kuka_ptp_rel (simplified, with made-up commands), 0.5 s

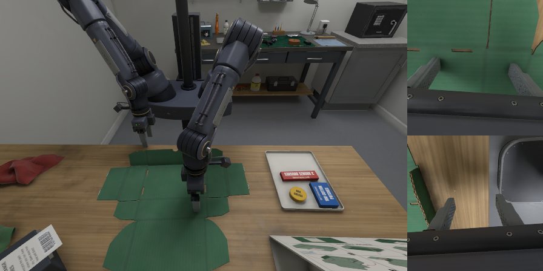R joints -7 34 7 130 -60 29 -24, 354 -138 912, 10 0 -99, -99 -3 -10, 64. L joints -8 63 5 72 -31 53 -59, 574 88 875, 0 0 -100, 100 0 0, 109. Torso joints 577. Base. Camera 916 135 1422, -76 -5 -65, -4 100 -2

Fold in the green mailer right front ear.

R: PTP_REL {A1 6.02, A2 5.48, A3 -2.41, A4 -5.47, A5 -3.47, A6 -2.97, A7 -6.87}
L: GRIP(110.0)
